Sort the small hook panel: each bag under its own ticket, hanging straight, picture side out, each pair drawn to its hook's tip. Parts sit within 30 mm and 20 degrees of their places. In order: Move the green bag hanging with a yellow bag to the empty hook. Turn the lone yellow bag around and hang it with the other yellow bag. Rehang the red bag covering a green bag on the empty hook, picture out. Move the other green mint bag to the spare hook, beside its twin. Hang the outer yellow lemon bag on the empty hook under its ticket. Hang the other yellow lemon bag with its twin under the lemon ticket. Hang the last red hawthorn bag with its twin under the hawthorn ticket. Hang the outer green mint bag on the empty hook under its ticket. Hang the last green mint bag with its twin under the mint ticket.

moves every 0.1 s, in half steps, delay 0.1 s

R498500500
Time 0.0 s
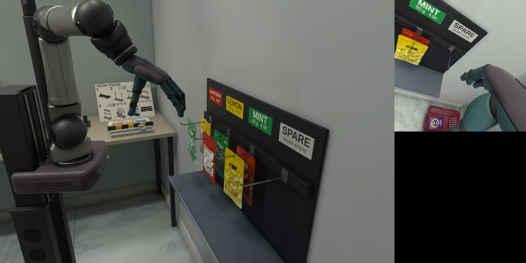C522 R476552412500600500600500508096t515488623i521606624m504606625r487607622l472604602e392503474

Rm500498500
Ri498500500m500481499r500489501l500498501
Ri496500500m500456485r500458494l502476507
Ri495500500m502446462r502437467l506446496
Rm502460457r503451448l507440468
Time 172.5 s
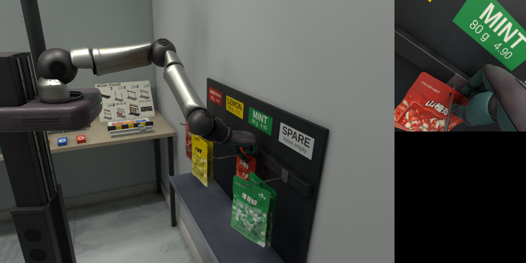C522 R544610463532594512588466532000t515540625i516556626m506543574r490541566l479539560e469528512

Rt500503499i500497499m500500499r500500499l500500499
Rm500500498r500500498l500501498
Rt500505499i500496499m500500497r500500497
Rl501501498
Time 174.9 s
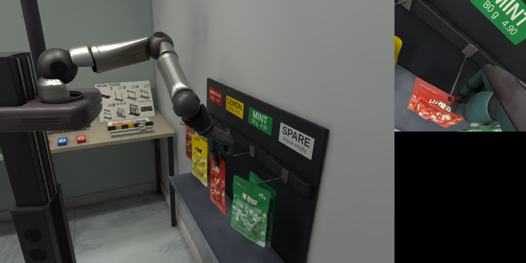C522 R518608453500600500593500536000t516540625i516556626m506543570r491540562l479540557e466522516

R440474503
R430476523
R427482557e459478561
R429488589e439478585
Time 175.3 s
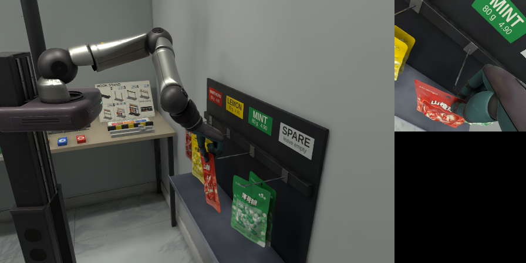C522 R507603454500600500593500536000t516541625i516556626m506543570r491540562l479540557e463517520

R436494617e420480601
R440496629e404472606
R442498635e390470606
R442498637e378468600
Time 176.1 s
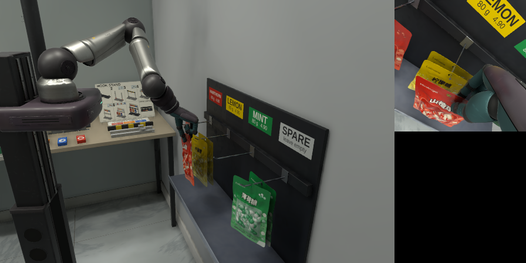C522 R490602491500600500593500536000t516541625i516556626m506543570r491540562l479540557e433510548

R444498633e347464542
R446498629e352462528
R452496613e370464514
R457494595e392466504
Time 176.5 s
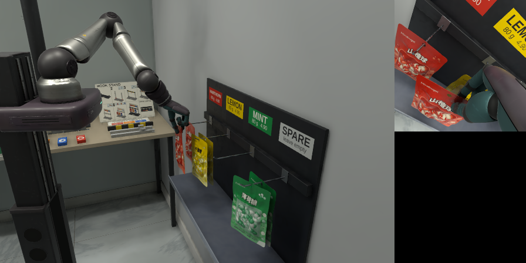C522 R480602516500600500593500536000t516541625i516556626m506543570r491540562l479540557e404502557

R467492571e420472497
R475492548e444478495
R486494526
hold
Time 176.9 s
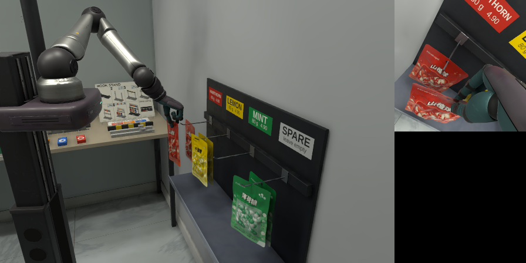C522 R475601527500600500593500536000t516540625i516556626m506543570r491540562l479540557e393499556

hold
hold
hold
hold
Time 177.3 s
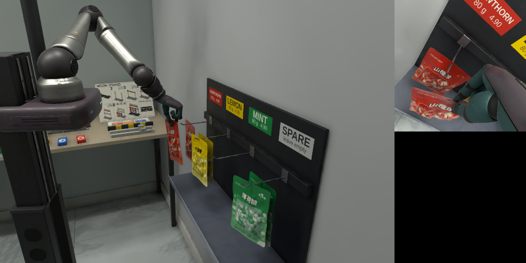C522 R475601528500600500593500536000t514540625i516556626m506543570r491540562l479540557e392498556

hold
hold
hold
hold
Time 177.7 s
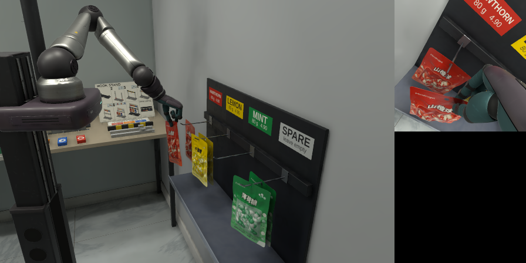C522 R475601528500600500593500536000t513540625i516556626m506543570r491540562l479540557e392498556

hold
hold
R506502508
R514504518
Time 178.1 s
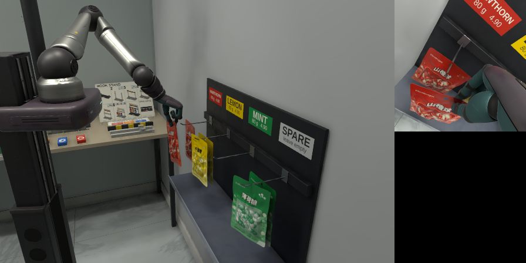C522 R475601528500600500593500536000t515540625i516556626m506543570r491540562l479540557e393498556

R526508532
R535512541
R535512541e514510502
R533512533e514512504
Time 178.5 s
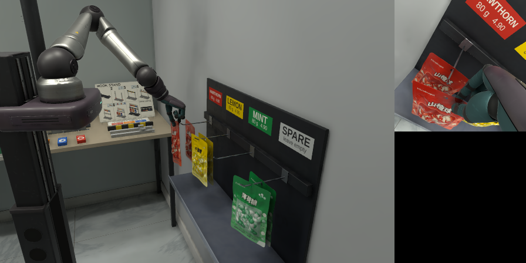C522 R478603533500600500593500536000t515540625i516556626m506543570r491540562l479540557e394498556

R526512522e514514504
R520512512e516514504
R518512506e514516506
R518512502
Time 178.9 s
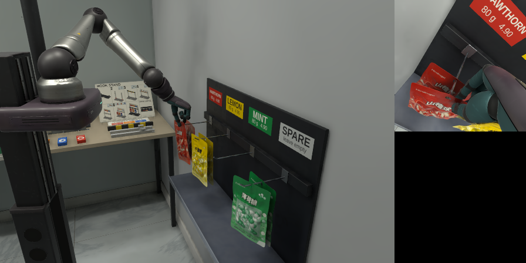C522 R484605538500600500593500536000t515540625i516556626m506543570r491540562l479540557e397501557

R518514502
R518516504
R518514508
R518510508
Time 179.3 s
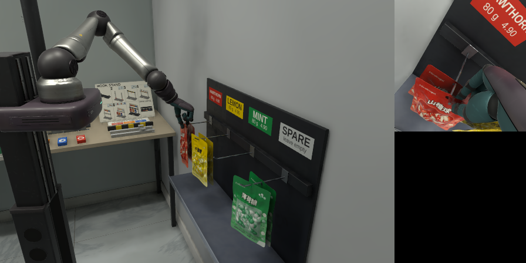C522 R487608539500600500593500536000t513540625i516556626m506543570r491540562l479540557e400504558

R514506504
hold
hold
hold
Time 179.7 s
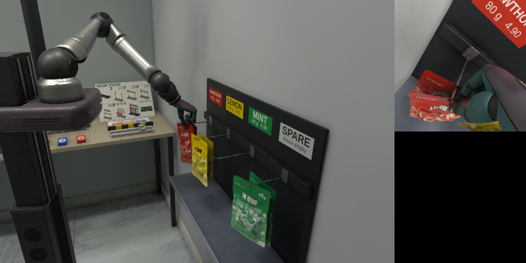C522 R489609540500600500593500536000t513541625i516556626m506543570r491540562l479540557e402505558

hold
hold
hold
hold
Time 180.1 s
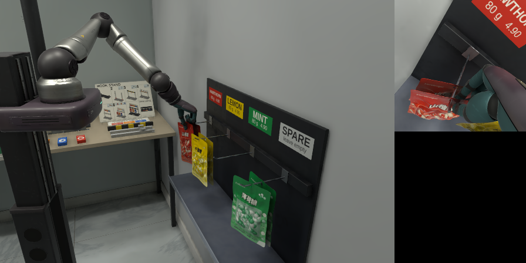C522 R489609540500600500593500536000t513541625i516556626m506543570r491540562l479540557e402505558

hold
hold
hold
hold
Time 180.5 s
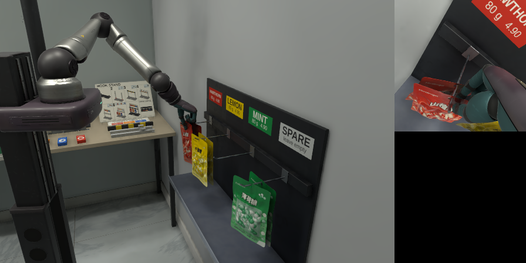C522 R489609540500600500593500536000t513541625i516556626m506543570r491540562l479540557e402505558

hold
R494500496500504500500
R490502494500508500500
R488504492500510500500
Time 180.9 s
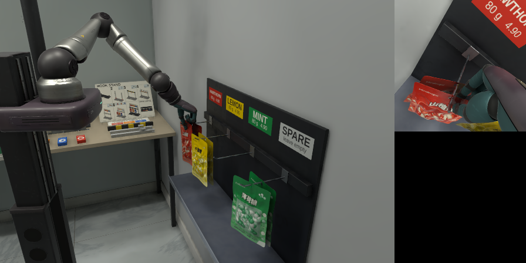C522 R489609540500600500594500535000t513541625i516556626m506543570r491540562l479540557e402504558

R488504490500510500500
hold
R494500496
R496498498t501502499i500497499m500500501r499500501
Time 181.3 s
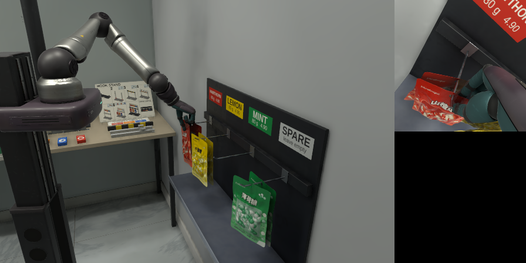C522 R488610539500600500595500531000t514540625i516556626m506543570r491540562l479540557e401504558

Rt502497499i500501499m500500502r500500502l500500502
Rt501493499i500504499m500500502r500500502l500499503
Rm500500502r500500502
Rm500500502r500500502
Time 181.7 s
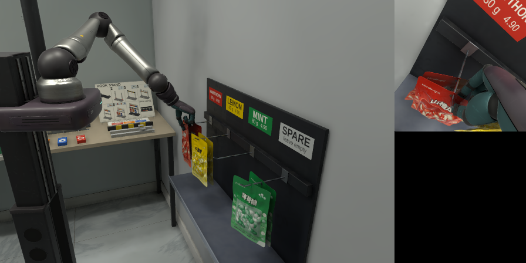C522 R488610539500600500595500530000t515538624i516557625m506543572r490540564l479540558e400504558

hold
hold
R498496496
hold
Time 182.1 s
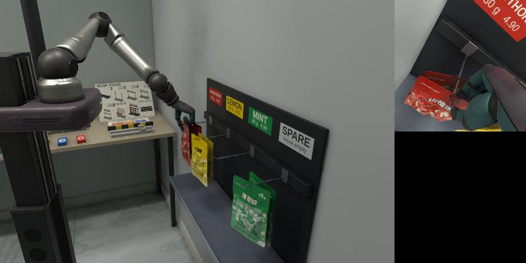C522 R488610539500600500595500530003t515534624i516560625m506543574r490540566l479539560e400504558

hold
R498496498
hold
R498494498
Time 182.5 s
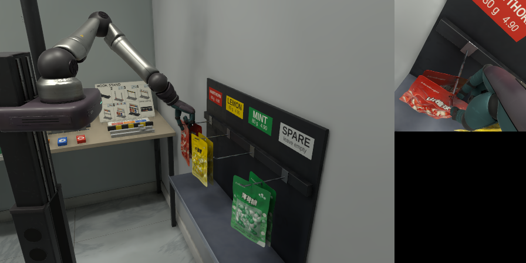C522 R488609539500600500595500530003t515534624i516560625m506543574r490540566l479539560e400504558

R498492498e494498500
R498478498e492484494
R498464498t500497500i499503500
R498450496502500494500
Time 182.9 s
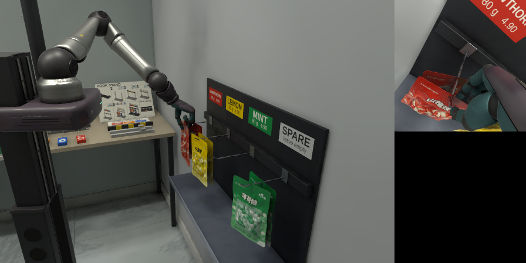C522 R488608539500600500595500530003t515534624i516560625m506543574r490540566l479539560e400501557

R494444494504498488500
R490450494508494478500
R486458494512492472500e434546523
R486468494512492468500e430570529
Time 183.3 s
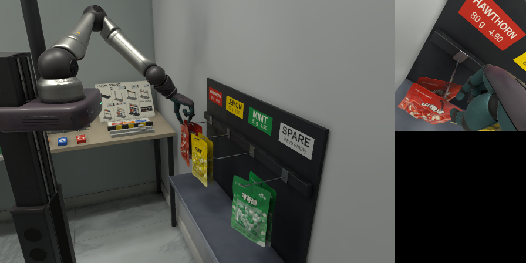C522 R487600538507600502595493532007t515531624i515562625m506543574r490540566l479539560e393500557

R488472494510492470500e440572525
R492478494508494476500e454558519
R496484494506496484500
R498492496504498490500
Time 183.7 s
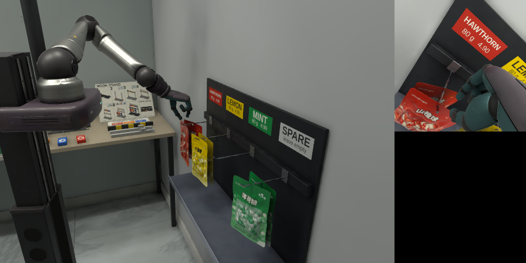C522 R486595538522597508591477535007t515531624i515562625m506543574r490540566l479539560e385510561

hold
R498498498
hold
hold
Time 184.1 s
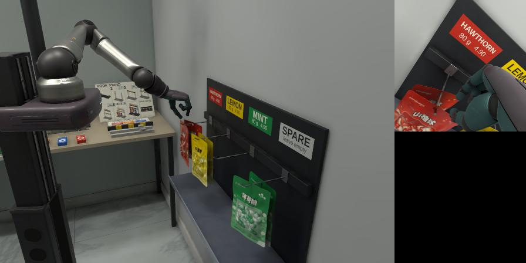C522 R486595538525596509590473535007t515531624i515562625m506543574r490540566l479539560e384512561

hold
R502500496500500502500t500493500i500507500
R506502496498500506500t500481500i500519500
R510504494498500508500t500470500i499530500
R514504494498500508500t500475500i500525500
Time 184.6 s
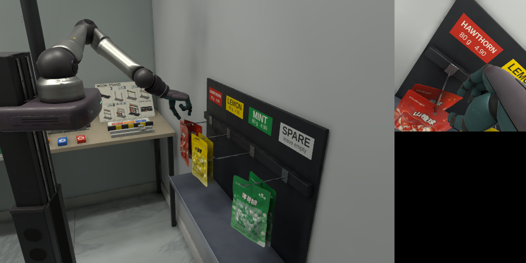C522 R487595538523597509590475535026t515519624i515576625m506543574r490540566l479539560e385511561

R512504494498500508500
R512504494496500508500
R512506496496500508500
R512506494496500508500
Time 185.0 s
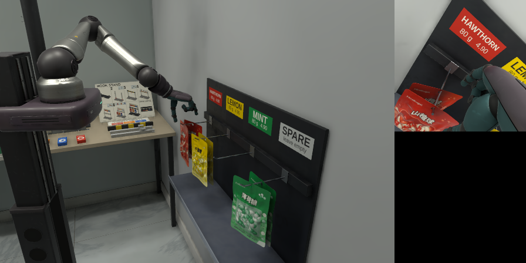C522 R489596537518598507591480536056t515498624i515595625m506543574r490540566l479539560e390507560

R512504494498500510500
R512504494498500510500
R512504494498500508500
R512504494496500508500e522490494
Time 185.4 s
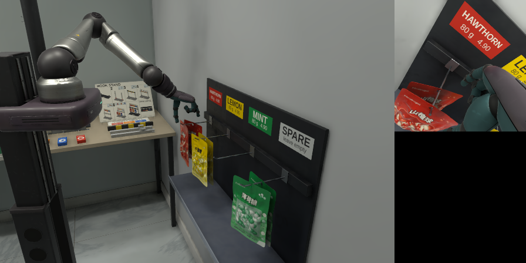C522 R491597537513599506592486536056t515498624i515595625m506543574r490540566l479539560e396504558

R512504494496500508500
R512504494496500508500
R512504494498500508500
R512504496498500508500
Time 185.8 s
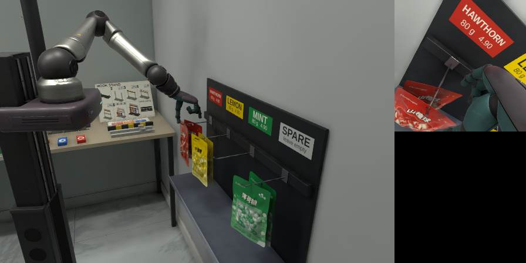C522 R493598536509599504593490536056t515498624i515595625m506543574r490540566l479539560e398503558

R510504494496500508500
R512504494496500508500
R510506494496500510500
R512508494498500510500
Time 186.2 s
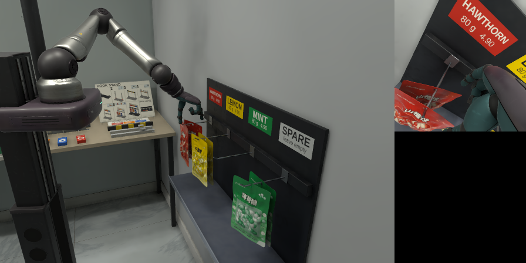C522 R495599535504600502593496536056t515498624i515595625m506543574r490540566l479539560e404500556

R510516496498500508500
R506526496
R502536498
R500540496t500507500i500493500e510538514
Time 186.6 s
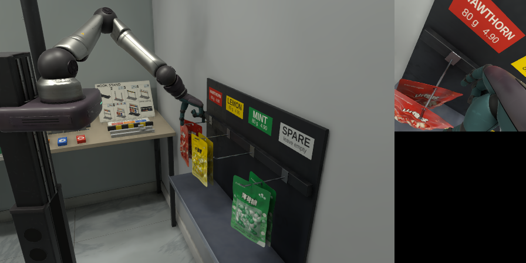C522 R496603535500600501593500536056t515498624i515595625m506543574r490540566l479539560e408501555

R498532496t500513500i500487500e506534512
R496520496500500500500t500513500i500487500e502522508
R494508496t500507500i500494500e498510504
Rt500503500i500497500m500500499r500500499l500500499e498504502
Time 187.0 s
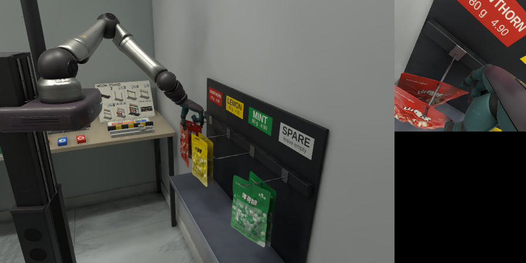C522 R496607535500600500593500536036t515511624i515582625m506543574r490540566l479539560e409506557

R494500496t500503500i500496500m500500501r499500500l501500500
R494500496t500503500m500500501l500500501
Rt500499500i500499500r500500501l500500501
R494500496t500503500i500497500m500500498r500500499l500500499
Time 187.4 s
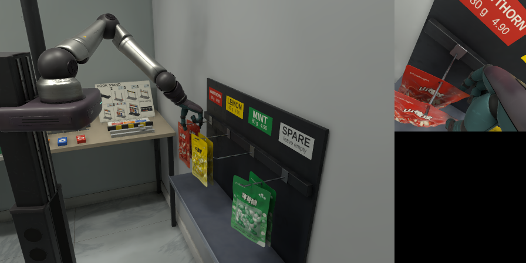C522 R495608535500600500593500536032t515514624i515578625m506543575r490540566l479539560e408506557

Ri500499500m500500499r501500500l500500499
R494500496i500497500m500500499r500500499
Rt500501500i500501500m500500501r500500501
R494498496i500501500
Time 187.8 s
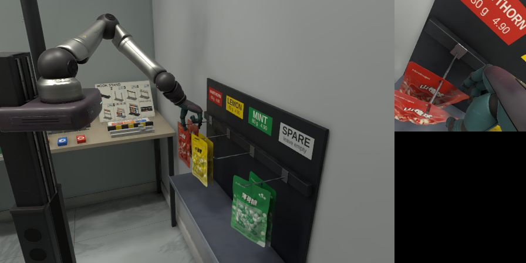C522 R495608534500600500593500536029t515516624i515576625m506543573r490540565l478539559e408506557

R496496496
hold
R498494498
R498492498
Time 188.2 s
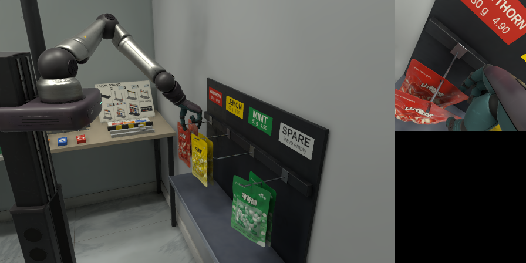C522 R495608534500600500593500536029t515516624i515578625m506543574r490540566l478539559e408506557

R498482498
R498472498t500506500i500494500
R494462500502500496500t500512500i500488500e480476494
R490458502504500490500t500511500i500488500e466484501
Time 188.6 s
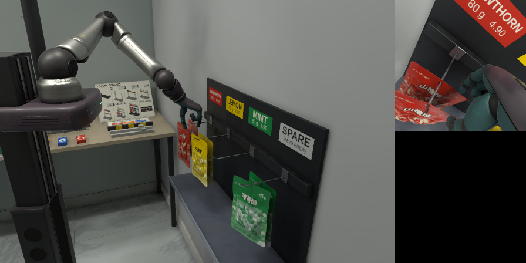C522 R495604534500600501593499536021t515522624i515572625m506543574r490540566l478539559e407502556

R480460510508500482500t500501500i500498500e442506513
R474464514512500474500t500502499i500497499m500500498r500500498l501500499e426526521
R472470516512500470500t500503500i500497500m500501500r499500500l500500501
R476472514512500470500t500503500m500500501r500500501l500500501
